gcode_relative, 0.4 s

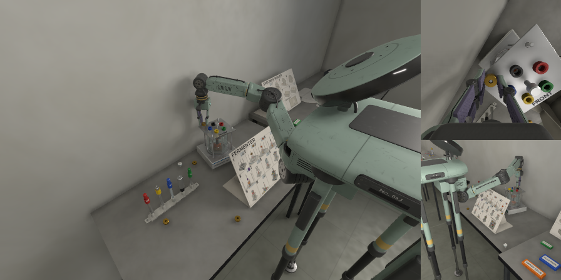R 811 -10 237, 1 -1 -100, -83 -55 0, 24. Base. Camera 31 601 862, 61 -51 -61, -67 -74 -4

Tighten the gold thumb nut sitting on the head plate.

G91 G1 X0.0 Y0.0 Z0.0 A0.1 B0.0 C-47.2 S10.9
